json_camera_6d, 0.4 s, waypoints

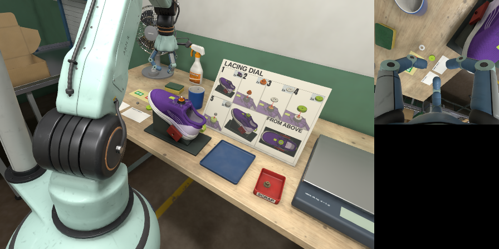R -88 -230 916, -5 81 59, -50 49 -71, 41, tips 0 -28 132, 24 14 132, -24 14 132. Base. Camera 572, 6 -80 -59
{"arm": {"position": [-0.088, -0.230, 0.916], "rotation": [0.862, 0.330, -0.385, -0.504, 0.487, -0.713], "gripper": 0.041, "thumb": [0.000, -0.028, 0.132], "index": [0.024, 0.014, 0.132], "middle": [-0.024, 0.014, 0.132]}, "base": [0.000, 0.000, 0.000]}

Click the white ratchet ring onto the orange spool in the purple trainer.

{"arm": {"position": [-0.113, -0.203, 1.004], "rotation": [0.886, 0.307, -0.348, -0.462, 0.509, -0.726], "gripper": 0.041, "thumb": [0.000, -0.029, 0.132], "index": [0.025, 0.014, 0.132], "middle": [-0.025, 0.014, 0.132]}, "base": [0.000, 0.000, 0.000]}
